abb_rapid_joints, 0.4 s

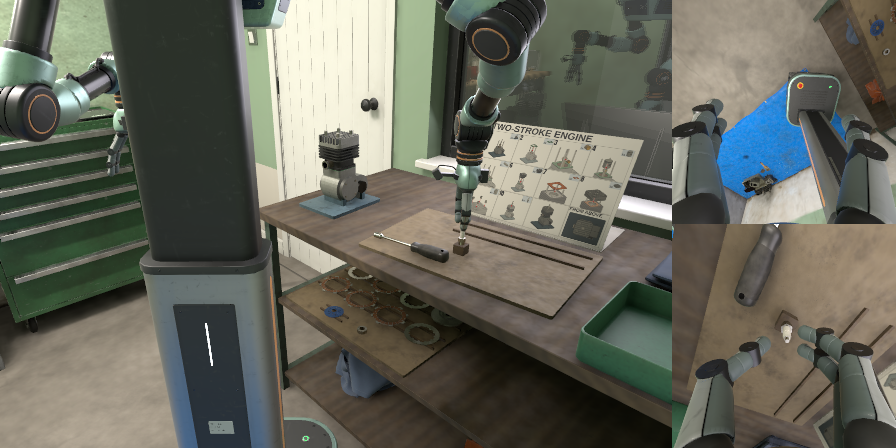R joints -36 54 89 54 -52 10, 247 -535 99, 0 0 -100, 98 -19 0, 29, tips 0 -24 146, 12 23 147, -12 23 147. L joints -30 12 134 11 -103 99, 277 252 239, 0 0 -100, 0 -100 0, 126, tips 0 75 145, 12 -74 147, -12 -74 147. Torso joints 943. Base. Camera -784 -250 540, 92 3 -40, 2 -100 -2
T_ROB_R: MoveAbsJ [-35.9,53.7,88.5,54.2,-52.2,9.5], vmax, fine, tool0;
T_ROB_R: g_MoveTo 29.4;
T_ROB_R: Set_thumb [0.0,-23.6,145.6];
T_ROB_R: Set_index [11.5,23.1,146.6];
T_ROB_R: Set_middle [-11.5,22.7,146.6];
T_ROB_L: MoveAbsJ [-29.5,12.1,134.4,11.3,-103.0,98.7], vmax, fine, tool0;
T_ROB_L: g_MoveTo 126.1;
T_ROB_L: Set_thumb [0.0,75.1,145.5];
T_ROB_L: Set_index [11.5,-74.1,146.5];
T_ROB_L: Set_middle [-11.5,-74.1,146.5];
Set_torso [942.5];
Set_base [0.0,0.0,0.0];

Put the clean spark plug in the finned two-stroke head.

T_ROB_R: MoveAbsJ [-31.5,48.5,82.9,52.0,-52.6,6.2], vmax, fine, tool0;
T_ROB_R: g_MoveTo 29.2;
T_ROB_R: Set_thumb [0.0,-23.3,145.3];
T_ROB_R: Set_index [11.5,23.0,147.0];
T_ROB_R: Set_middle [-11.5,22.7,147.0];
